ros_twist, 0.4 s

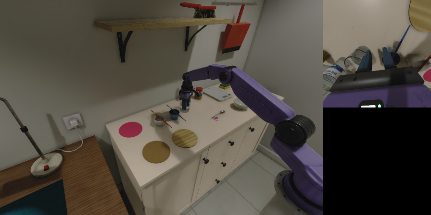R 659 -110 98, 5 -9 -99, -39 91 -10, 32. Camera 54 490 646, 69 -47 -55, -56 -83 0

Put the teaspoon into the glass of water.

twist: {linear: {x: -0.071, y: -0.124, z: -0.017}, angular: {x: -0.18, y: 0.20, z: 0.65}}
gripper: {position: 0.032}
